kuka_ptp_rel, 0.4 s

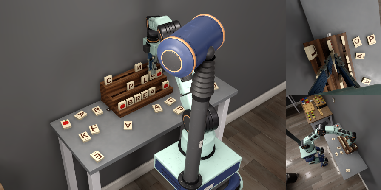R joints 12 46 -15 70 12 65 62, 602 -213 135, 0 0 -100, -100 -1 0, 11. Torso joints 383. Base. Camera -667 789 1245, 63 -47 -62, -59 -80 0

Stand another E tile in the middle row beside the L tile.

PTP_REL {A1 0.03, A2 0.51, A3 0.10, A4 0.46, A5 0.13, A6 -0.99, A7 -0.11}
GRIP(0.0)
